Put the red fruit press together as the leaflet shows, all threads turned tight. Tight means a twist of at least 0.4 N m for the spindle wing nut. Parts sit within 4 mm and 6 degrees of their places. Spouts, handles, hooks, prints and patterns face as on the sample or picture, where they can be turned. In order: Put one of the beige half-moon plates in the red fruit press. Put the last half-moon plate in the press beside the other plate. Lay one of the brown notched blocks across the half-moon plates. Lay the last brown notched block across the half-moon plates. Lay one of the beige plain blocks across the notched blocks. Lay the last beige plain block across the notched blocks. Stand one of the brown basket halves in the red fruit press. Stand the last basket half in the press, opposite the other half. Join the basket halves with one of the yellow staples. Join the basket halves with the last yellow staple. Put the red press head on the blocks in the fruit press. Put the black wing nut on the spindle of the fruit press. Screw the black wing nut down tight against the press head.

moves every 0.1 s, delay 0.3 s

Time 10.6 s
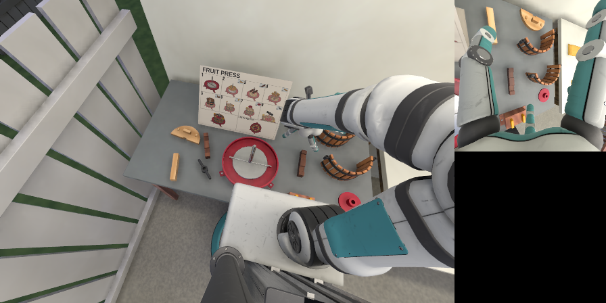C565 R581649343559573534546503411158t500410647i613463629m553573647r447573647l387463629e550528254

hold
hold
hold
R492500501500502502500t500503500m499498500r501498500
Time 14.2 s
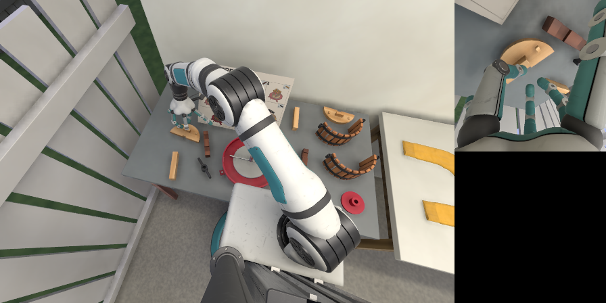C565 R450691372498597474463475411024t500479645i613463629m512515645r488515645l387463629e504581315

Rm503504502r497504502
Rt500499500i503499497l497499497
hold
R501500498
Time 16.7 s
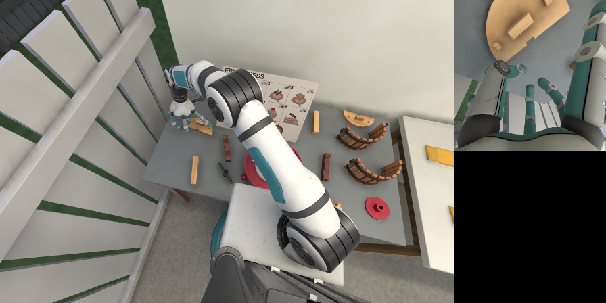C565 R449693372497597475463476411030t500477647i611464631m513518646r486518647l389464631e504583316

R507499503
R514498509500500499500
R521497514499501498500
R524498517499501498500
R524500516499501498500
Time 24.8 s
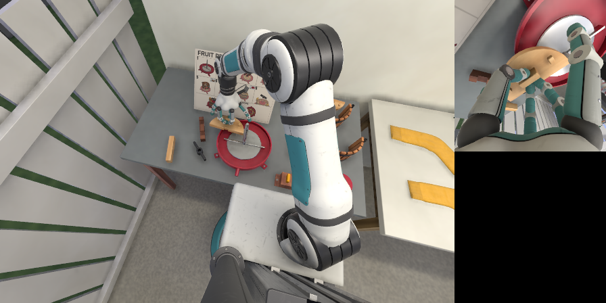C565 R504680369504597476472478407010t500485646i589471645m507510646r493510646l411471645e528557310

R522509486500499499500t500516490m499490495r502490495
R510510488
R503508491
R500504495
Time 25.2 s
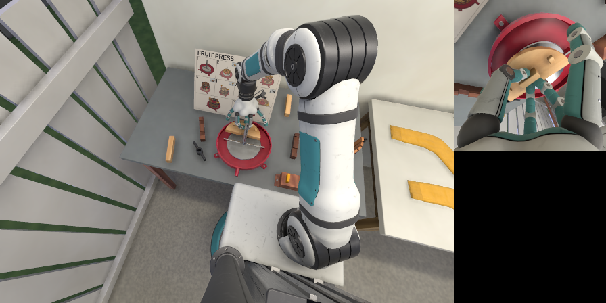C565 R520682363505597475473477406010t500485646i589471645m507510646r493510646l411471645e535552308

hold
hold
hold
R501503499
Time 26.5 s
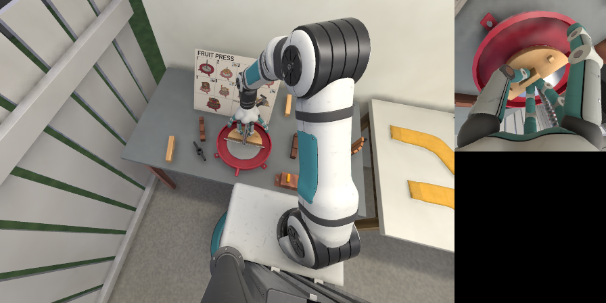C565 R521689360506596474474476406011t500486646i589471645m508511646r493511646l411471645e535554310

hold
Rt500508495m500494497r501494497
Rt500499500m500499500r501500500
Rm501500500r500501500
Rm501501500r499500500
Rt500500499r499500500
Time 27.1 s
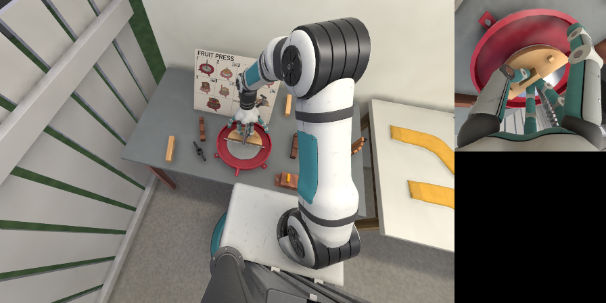C565 R521689359506596474474476406012t500486646i589471645m508511646r493511646l411471645e535554309

Rt500499500r499501500
Rt500497500m502502500r497502500
Rt500497500m502502499r497502499
Rt500497500
Rm501501500r500501500
R500498499t500495500i506498497m502503500r498504500l494498497
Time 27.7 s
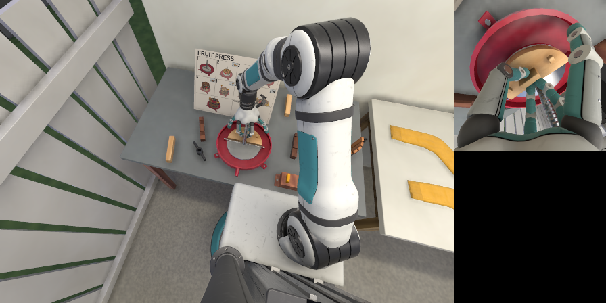C565 R521689359506596474474476406017t500483646i589471645m509513646r491513647l411471645e535554310

R501492499t500492501i513496492m503504501r496505501l487496492
R501486499t500495501i515495491m503504501l485495491
R501481499t500499501i514495490l486495490
R504480501501504499500t500501500i513496490m501500500r500499500l487496490
R512484504504509497500t500504498i508498494m498497498r503496498l493498494
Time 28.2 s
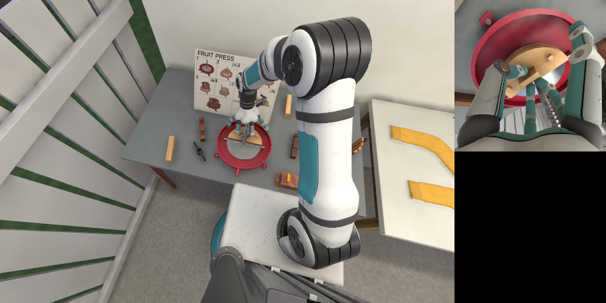C565 R521687359506596474474476406026t500477646i594470643m512516646r489517646l406470643e535553309

R521484509508515496500t500502500i506498495m500500501r500499500l494498495
R530479513511522496500
R536474515513527496500m501502501r499502501
R539472516514529497500
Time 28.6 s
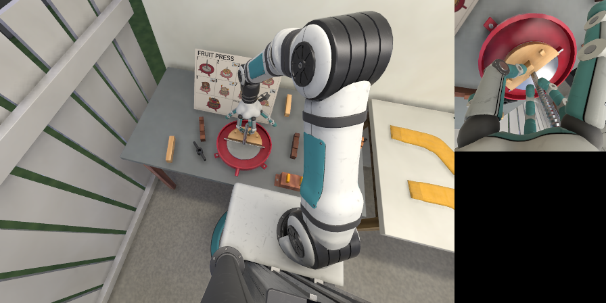C565 R524679360506597476467480408029t500476646i610464631m513518646r487518646l390464632e538549304

R540471517515530498500
R540471518515530499500
R540473518514530500500
R540475519514531502500
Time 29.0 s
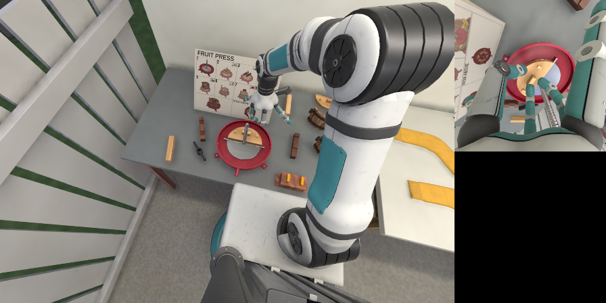C565 R538669368506600493434498425029t500477647i612464630m513518647r487518647l387463629e545542295

R541480519513532503500
R544486520511533503500
R546492521509534504500
R546498522507535504500
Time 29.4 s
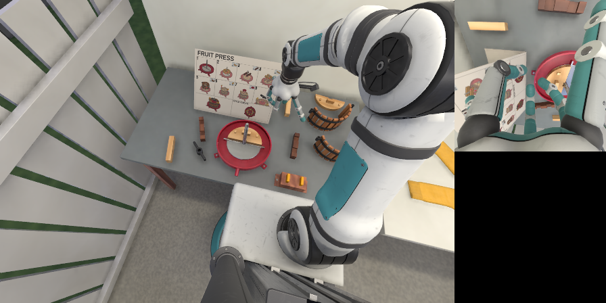C565 R556656377506599512407510465030t500477647i612464630m513519647r487518647l387463629e551537286

R547500522507536505500
R547501522507536505500
R547503522507536505500
R545507522508535506500
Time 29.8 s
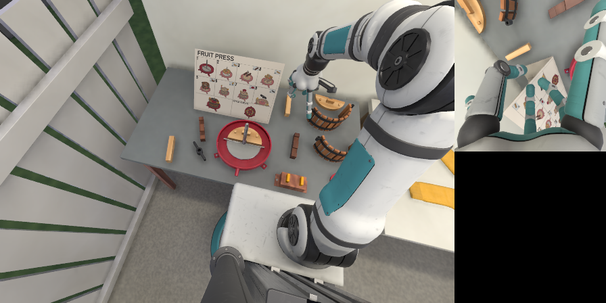C565 R576652387509597522402505518030t500477647i612464630m513519647r487518647l387463629e557538288

R543513520507532506500
R540521518505530506500
R538528518504529506500
R537533518503528505500
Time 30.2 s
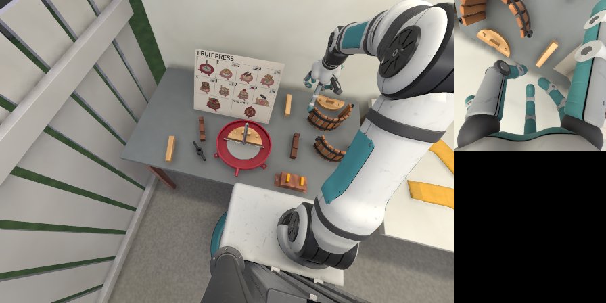C565 R596653397514596526426492567030t500477647i612464630m513519647r487518647l387463629e564543296

R535535517502527505500
R535535516503527505500
R535535517503527504500
R535535517503527504500
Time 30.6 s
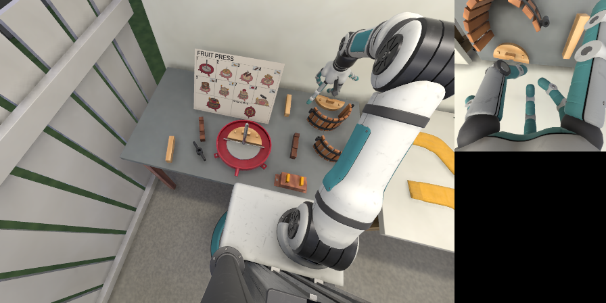C565 R614665406516596524464483592030t500477647i612464630m513519647r487518647l387463629e572555308

R533534516503525504500
R529533513503522503500
R522528510503516502500
R513520506502510501500
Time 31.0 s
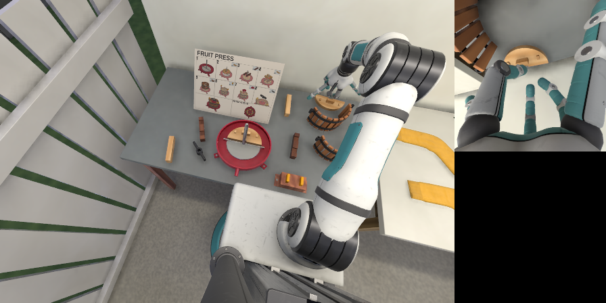C565 R629680414518596520506479598030t500477647i612464630m513519647r487518647l387463629e581572319

R507512502501505500500
R502505500
hold
hold
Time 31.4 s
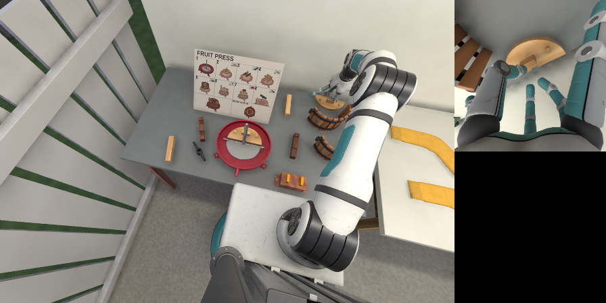C565 R639693418519596518531477592030t500477647i612464630m513519647r487518647l387463629e587588324

hold
hold
hold
R500500500
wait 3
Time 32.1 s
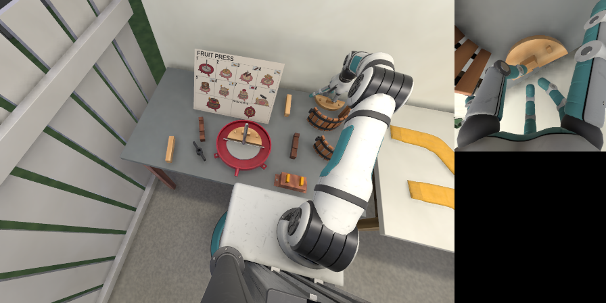C565 R640694419520596518532476592030t500477647i612464630m513519647r487518647l387463629e587589325

R500505499
R500510499
R500514498
R500517498500501500500
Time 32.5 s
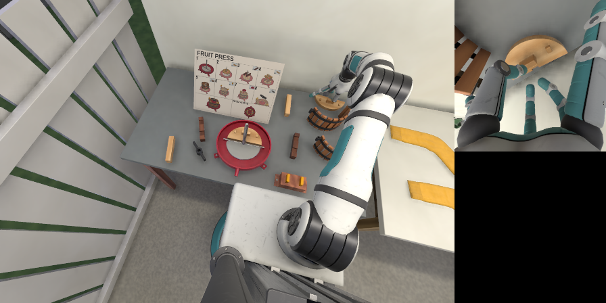C565 R640694419520596518532476592030t500477647i612464630m513519647r487518647l387463629e587589325

R501516498
R500513499
R500510499
R500506499501500500500
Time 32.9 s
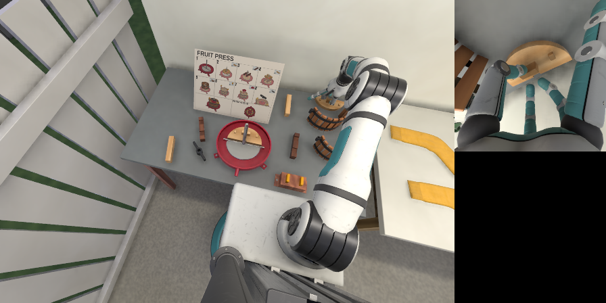C565 R640700419520596518533476591030t500477647i612464630m513519647r487518647l387463629e588593326

R500503499
hold
Rt500501501m499499500r501498500
Rt500504501m497496500r503496500
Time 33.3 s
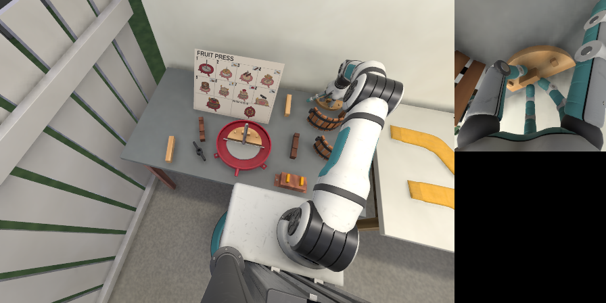C565 R640704419520596518533476591029t500478646i612464630m513519647r487518647l387463629e588595327

Rr503495500
Rt500505500m497496500r503495500
Rt500505500m497495500r500499500
Rt500505500m497495500r500500499
Rt500505500m497495499
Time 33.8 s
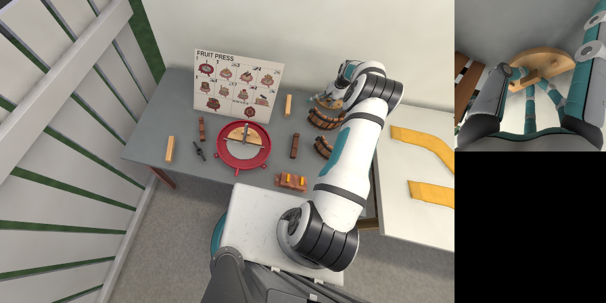C565 R640704419520596518533476591023t500482647i612464630m512516647r489516647l387463629e588595327

Rt500504498m497495497r504494497l501500501
Rt500509494i497501502m494491493r508489494l504501503
Rt500513491i494502505m492487491r510486492l507502506
Rt500513491i492502506m493489492r507488493
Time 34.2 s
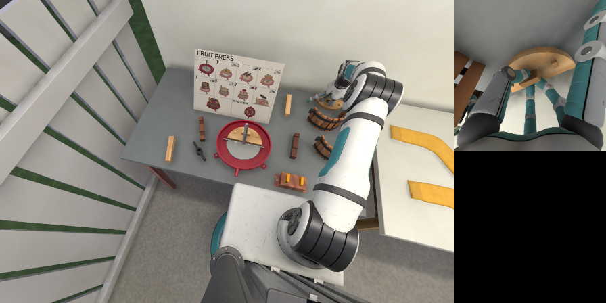C565 R640704419520596518533476591017t500487647i612464630m509514648r489515647l387463629e588596327

R500497499t500514491i495502504m494489493r505488494l506502505
R500492499i497501502r504488494l506502505
R500483499l506502505
R500476499m495489494l506502504
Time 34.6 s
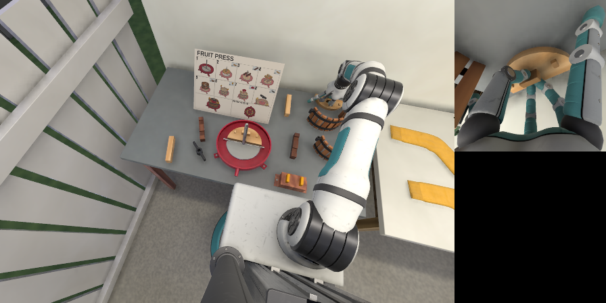C565 R640704418520596518533476591012t500488646i603466637m508513646r493513646l393465634e588596327

R500475499
R500479500
R500488499i503499498m496489494r503489495l504501502
Rl505502503
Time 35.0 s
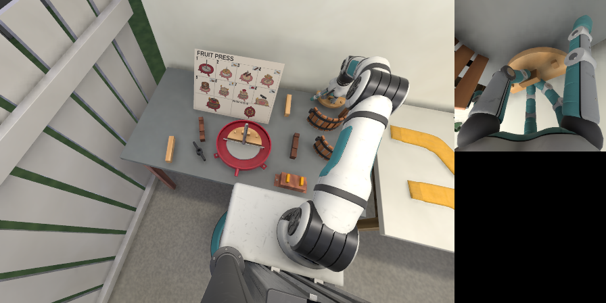C565 R640697418520596518533476591011t500487646i597468642m507512646r493512646l399467639e587591325

hold
Rr502488494l504502502
R500498499
R500490499t500515491m497488494l503501501
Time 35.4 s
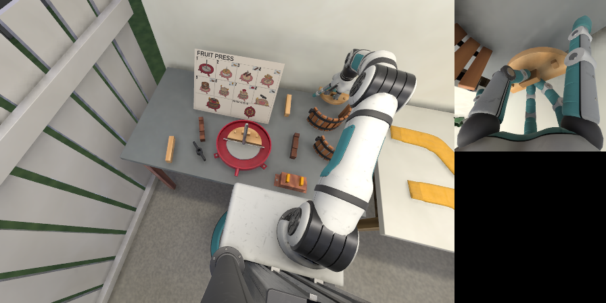C565 R640691418520596518533476591011t500487646i597468642m507512646r493512646l404469642e587588324

R500479499l503501501
R500466499
R499458499
R497455497m498489494r501489495
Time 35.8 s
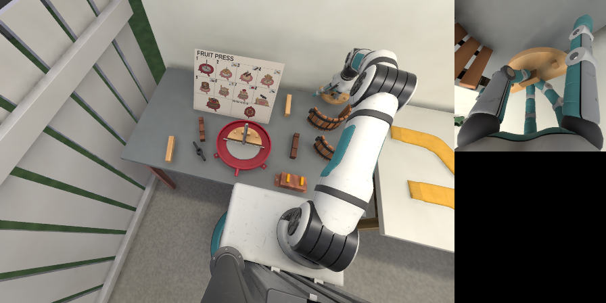C565 R640690418520596518533476591011t500487646i598468642m507512646r493511646l409471644e587587324

R492458493
R484469485500499501500
R476481477
R468491470499499500500
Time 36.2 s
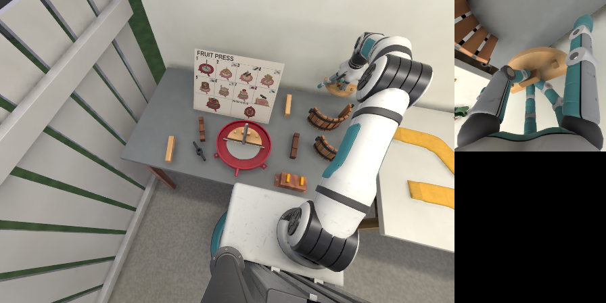C565 R639672418520596519533475591011t500487646i598468641m507511646r493511646l411471645e585577320

R462497466499499500500m499488495r500489495
R460500465499499501500
R461500465499499501500
R461500465
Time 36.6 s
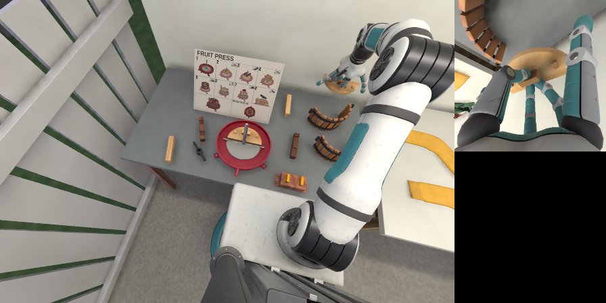C565 R629663409519596519532476592011t500487646i598468641m507511645r492511646l411471645e579562312

R462501464499499501500
R462501464499498501500m500488494
R461500465
R461500465t500516489r499489495
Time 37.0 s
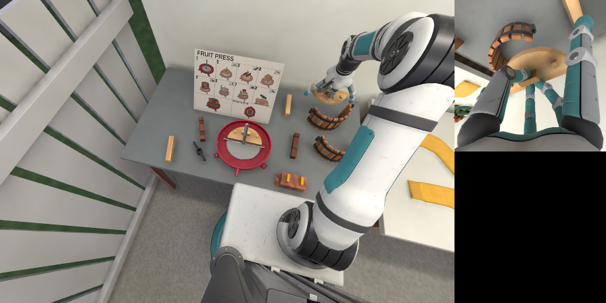C565 R611662394519596518531476592011t500486646i598468641m507511646r492511646l411471645e570549302

R461500464499499501500
R461501464
R462501465499499501500
R462500465499498501500m501489495r498489496
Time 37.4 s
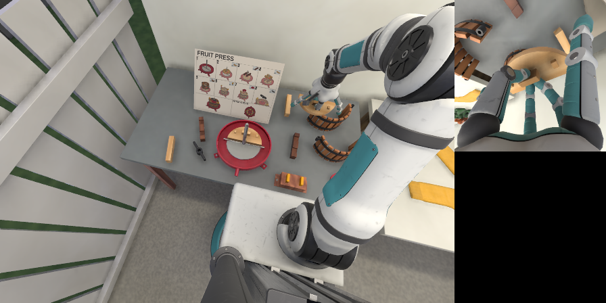C565 R594662379518597518529477593011t500486646i598468641m507511646r492511645l411471645e562540290

R462500465
R462501464
R462501464499499501500
R461500465
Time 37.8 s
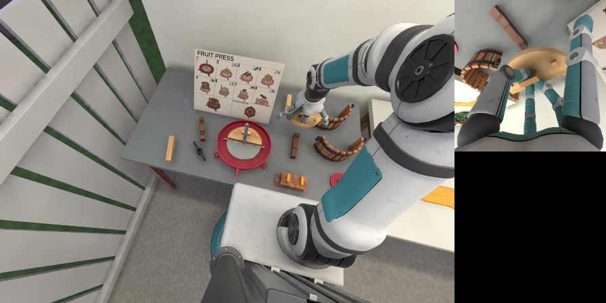C565 R577662363517597518527478594011t500486646i598468641m507510645r492510645l411471645e555534278

R461500465499499501500
R462501465499498501500t500518489m502489495r498490496
R462503467
R461507474
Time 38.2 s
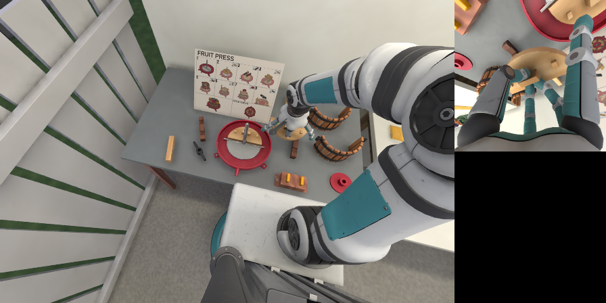C565 R559662348517597518526479594011t500486646i598468641m507510645r492510646l411471645e550531266

R460512482499499500500
R459520492
R459526500500499500500
R460529506500499499500m503489496
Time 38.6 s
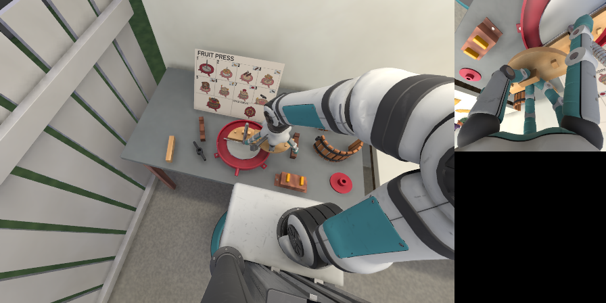C564 R542664335516597518525479595011t500486646i598468641m508511645r491510646l411471645e549529257

R464529509
R473527510499499500500
R483523510
R493517509
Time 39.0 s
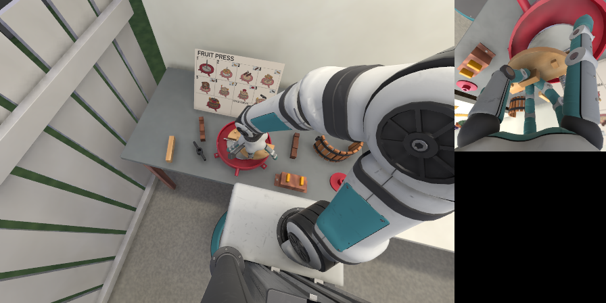C565 R524674333518597517523479595011t500486646i598468641m508510645r491510646l411471645e541532270

R499511507
R501505503
R501502500
R501500499501500500500m503489496r497490497
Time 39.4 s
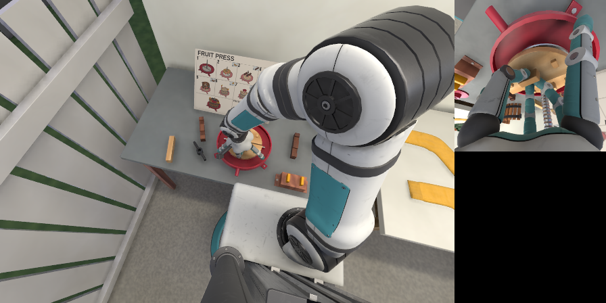C565 R515684338518597516522480595011t500486646i598468641m508510645r491510646l411471645e532537282

hold
hold
hold
hold
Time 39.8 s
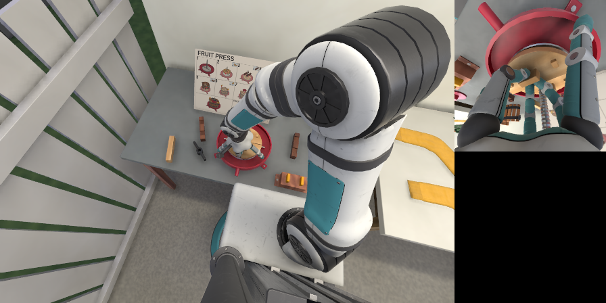C565 R515685339518597517522479595011t500486646i598468641m508510645r491510646l411471645e531538283

R501501500
Rt500519488r499489495
R501501499
hold
hold
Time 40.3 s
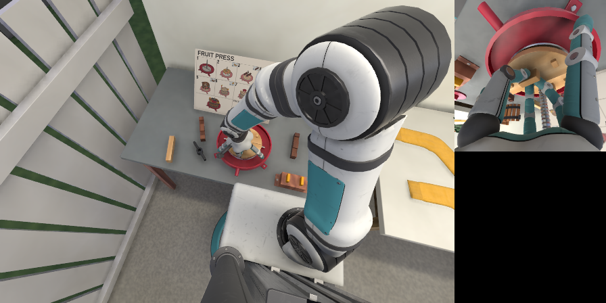C565 R515685339518597517522479595012t500486646i598468641m509511646r490511646l411471645e531538283

hold
R501503500
R501506500501500501500
R501508499502500502500
R501508499502500502500
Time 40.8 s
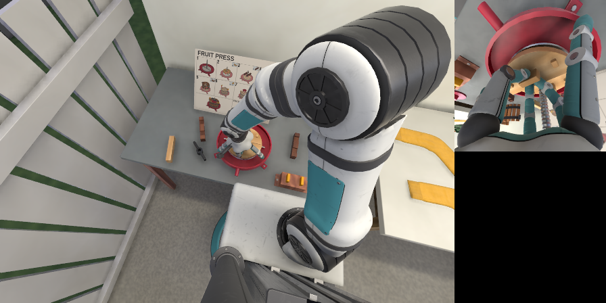C565 R516685339518597517522479595012t500486646i598468641m509511646r490511646l411471645e531538283

R501507501
R502507503
R502505503m503490497r500490496
R502502502
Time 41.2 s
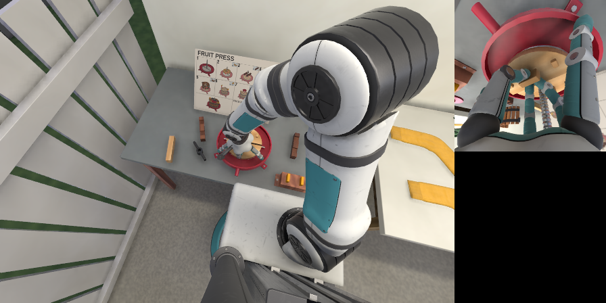C565 R516688339516597519522478595012t500486646i598468641m509511646r490511646l411471645e530539285

Rm502488495
hold
hold
Rt500509495i501500499m500494498r500494498
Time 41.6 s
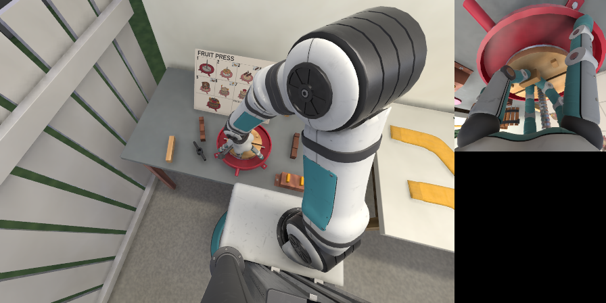C565 R516689340516597519523478595013t500487646i598468641m510512647r490512647l411471645e530540287

Rt500501500i501500500m500500501r500500501
Rt500499500m501500500r499500500
Rm501500499r499500499
Rt500499499m501500499r499500499
Ri499500501m501501499r499501499
Rt500497500i500500501m503503500r497503500
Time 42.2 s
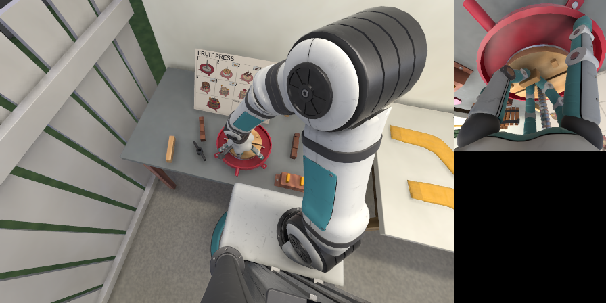C565 R516689341516597519523478595015t500486646i597469642m510513648r490513648l411471645e530540287

Rt500497500i499500501
Ri499500500m502502500r498502500
Rt500498500i500499500
R501498499t500495500i505498496m501502500r499502500l493498497
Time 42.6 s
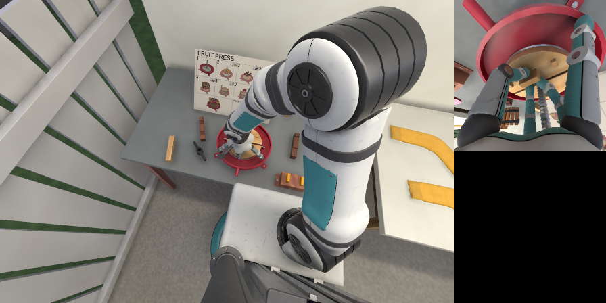C565 R516689341516597519522478595020t500484646i598468641m512515647r488515647l411471645e530540287

R501493499t500492500i511497492m502503500r498503500l485495491
R500486499t500495501i510497492m501503500r499503500l484495491
R500481499i508498493l486495490
R501479499t500498501m502503500r498503500l490496492
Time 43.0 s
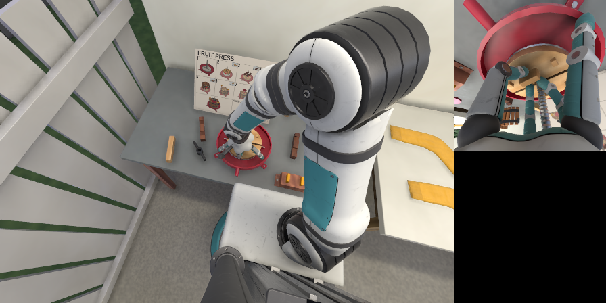C565 R516688340516597519522478595026t500480646i599467640m513517647r487517647l408470644e530540286

R501478499t500494500i504499497m504506500r496505500l496498496
R501472499r496505500l495498495
R500463500t500496500l496499496
R500455500i504499497r499502500
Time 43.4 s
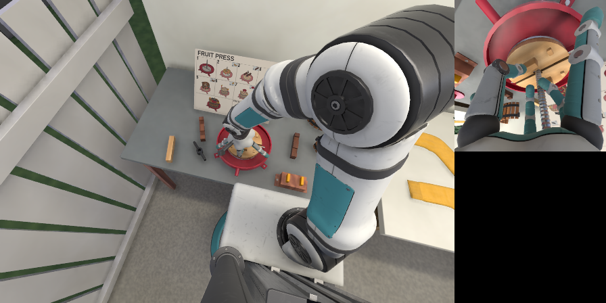C565 R516680340516597519522478595034t500475647i604466637m515520646r485520647l393465634e534536280

R501451499i504499496
R499454501499497500500i504499496
R494461505499492500500i504499496
R486472511499484501500
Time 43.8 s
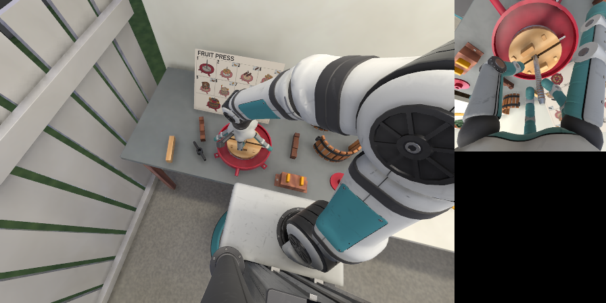C565 R516662341516597519522477595044t500470646i609465633m518524647r482524647l392465634e541531267

R479484516498476501500i501499499
R474493520498469502500
R471498522499465502500
R470501523501463502500
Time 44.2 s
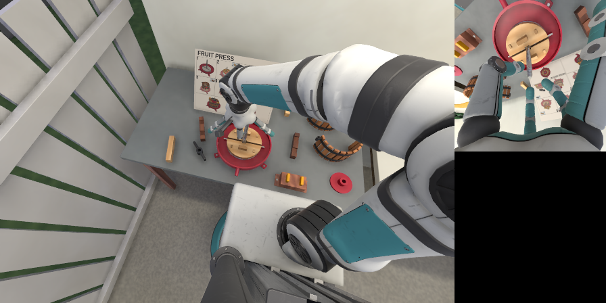C564 R511646344511597520505479598045t500470647i613464629m518525647r482524647l392465634e547530258

R470501523502463502500
R470502523504463502500
R470504522505464502500
R473510520504467502500
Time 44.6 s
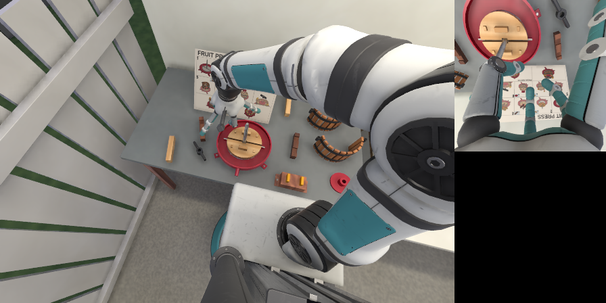C565 R497645354497598522455479587045t500470647i613463629m518525647r482524647l392465634e543531264

R476520518503470501500
R479531516502474501500
R483540513500478501500
R485546512499480502500
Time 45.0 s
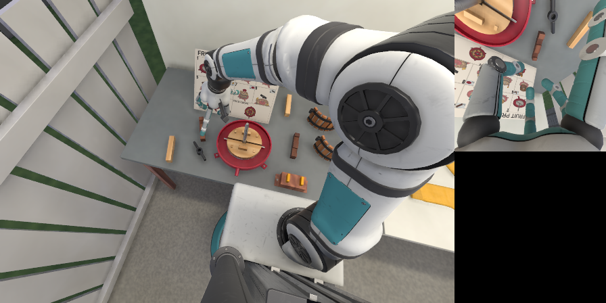C565 R484648364484596522418474551045t500470647i613463629m518525647r482524647l392465634e538533274

R486548511499481502500
R486548511500482502500
R486548510500482502500
R486547510500483502500
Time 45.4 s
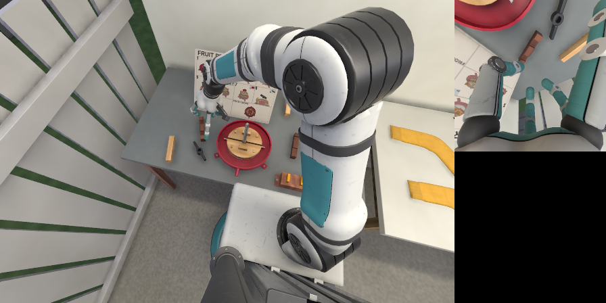C565 R476666370476596514406473522045t500470647i613463629m518525647r482524647l392465634e530541290

R488543509500485502500
R492535506500489502500
R495525503500493502500
R498514501501496501500
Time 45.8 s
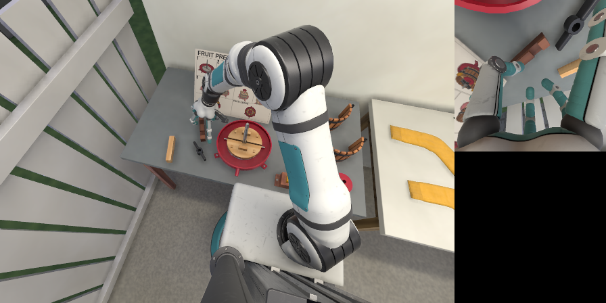C565 R469687375471595506404471497045t500470647i613463629m518525647r482524647l392465634e522555305

R500505499
R500501498
hold
hold
